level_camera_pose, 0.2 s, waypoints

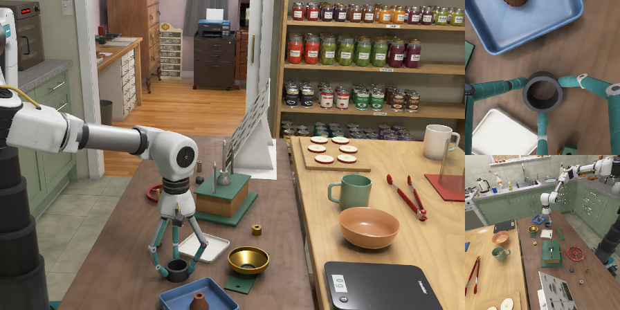R -111 674 982, 0 100 0, -94 0 33, 52, tips 0 -31 199, 28 16 199, -29 16 199. Base. Camera 700, 1 37 93, 100 -3 0
R472669496500600500406500533052t500500500i500500500m500500500 B500500500

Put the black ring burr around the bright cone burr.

R472669496500600500406500533037t500520495i474485492m526485493
